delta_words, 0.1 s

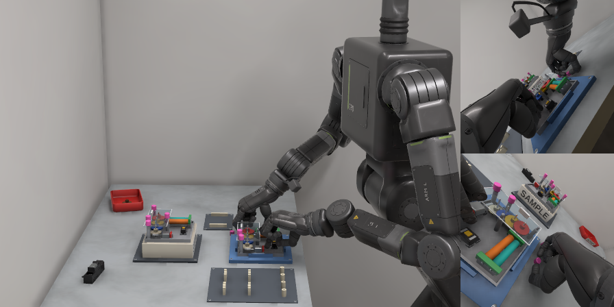R 57 763 1925, -7 100 -1, -99 -7 -15, 8, tips 17 30 106, 18 64 108, 7 43 74, -10 40 66, -22 39 60. L 95 732 1782, -54 82 17, 71 56 -43, 0, tips 21 -44 80, 18 -47 124, 6 -44 74, -10 -40 66, -22 -39 59. Base. Camera 762, 0 27 96, 100 0 0

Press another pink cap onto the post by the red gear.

R down 3 close 7t500505500i501495500m500500499r500500500l500500500 L right 0 tipaway 0t500500499i500500500m500500500r500500500l500500500
